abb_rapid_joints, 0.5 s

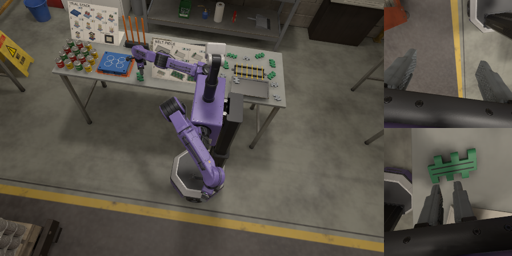R joints 101 0 -48 61 76 -72 133, 579 -471 74, -1 0 -100, 35 -94 -1, 20. L joints 148 -8 -123 136 48 -84 53, -6 472 356, 0 0 -100, -29 -96 0, 94. Torso joints 829. Base. Camera 105 823 1525, 1 -51 -86, -99 -13 7
T_ROB_R: MoveAbsJ [101.2,-0.3,-47.5,61.1,75.7,-72.2,132.6], vmax, fine, tool0;
T_ROB_R: g_MoveTo 20.1;
T_ROB_L: MoveAbsJ [148.2,-8.0,-123.0,135.7,47.7,-83.7,53.1], vmax, fine, tool0;
T_ROB_L: g_MoveTo 94.0;
Set_torso [828.8];
Set_base [0.0,0.0,0.0];

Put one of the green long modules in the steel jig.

T_ROB_R: MoveAbsJ [99.4,0.5,-47.0,60.6,76.1,-70.2,130.6], vmax, fine, tool0;
